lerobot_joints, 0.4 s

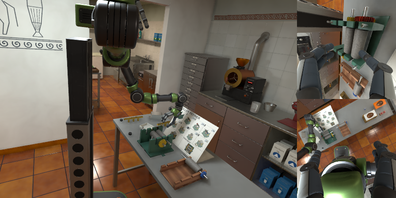R joints 90 101 135 -20 81 -13, 181 -247 1694, 43 0 -90, -2 -100 -1, 126, tips 0 -75 146, 12 74 147, -12 74 147. L joints -4 20 78 3 -103 -155, 482 142 1027, -67 -25 -70, 65 24 -72, 62, tips 0 40 145, 12 -39 147, -12 -39 147. Torso joints 823. Base. Camera 86 -1055 1666, 18 92 -34, 98 -16 10
{"right_j1.pos": 90.1, "right_j2.pos": 101.4, "right_j3.pos": 135.3, "right_j4.pos": -20.5, "right_j5.pos": 80.7, "right_j6.pos": -12.8, "right_grip.pos": 100, "right_thumb_x.pos": 0.0, "right_thumb_y.pos": -74.9, "right_thumb_z.pos": 145.6, "right_index_x.pos": 11.5, "right_index_y.pos": 73.6, "right_index_z.pos": 146.7, "right_middle_x.pos": -11.5, "right_middle_y.pos": 73.6, "right_middle_z.pos": 146.7, "left_j1.pos": -4.4, "left_j2.pos": 19.7, "left_j3.pos": 78.1, "left_j4.pos": 2.6, "left_j5.pos": -103.1, "left_j6.pos": -154.7, "left_grip.pos": 49, "left_thumb_x.pos": 0.0, "left_thumb_y.pos": 39.7, "left_thumb_z.pos": 145.4, "left_index_x.pos": 11.5, "left_index_y.pos": -39.0, "left_index_z.pos": 146.8, "left_middle_x.pos": -11.5, "left_middle_y.pos": -39.5, "left_middle_z.pos": 146.7, "t1.pos": 822.6, "forward.pos": 0.0, "left.pos": 0.0, "turn_left.pos": 0.0}

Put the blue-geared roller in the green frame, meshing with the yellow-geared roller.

{"right_j1.pos": 87.9, "right_j2.pos": 100.6, "right_j3.pos": 135.3, "right_j4.pos": -21.8, "right_j5.pos": 82.0, "right_j6.pos": -11.2, "right_grip.pos": 100, "right_thumb_x.pos": 0.0, "right_thumb_y.pos": -74.8, "right_thumb_z.pos": 145.6, "right_index_x.pos": 11.5, "right_index_y.pos": 73.6, "right_index_z.pos": 146.8, "right_middle_x.pos": -11.5, "right_middle_y.pos": 73.6, "right_middle_z.pos": 146.8, "left_j1.pos": -4.7, "left_j2.pos": 20.2, "left_j3.pos": 77.2, "left_j4.pos": 2.5, "left_j5.pos": -102.9, "left_j6.pos": -154.4, "left_grip.pos": 49, "left_thumb_x.pos": 0.0, "left_thumb_y.pos": 40.0, "left_thumb_z.pos": 145.4, "left_index_x.pos": 11.5, "left_index_y.pos": -38.9, "left_index_z.pos": 146.8, "left_middle_x.pos": -11.5, "left_middle_y.pos": -39.2, "left_middle_z.pos": 145.9, "t1.pos": 822.6, "forward.pos": 8.2, "left.pos": -11.5, "turn_left.pos": 0.0}
